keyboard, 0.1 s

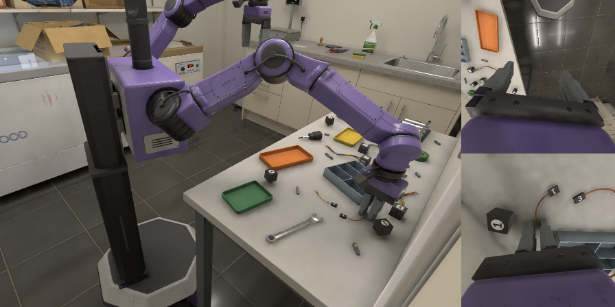R 386 477 507, 0 100 0, -60 0 80, 14. L 90 163 978, 0 100 0, -50 0 87, 94. Base. Camera 489, 3 53 85, 100 -5 0

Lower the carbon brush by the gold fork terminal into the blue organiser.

R> x3
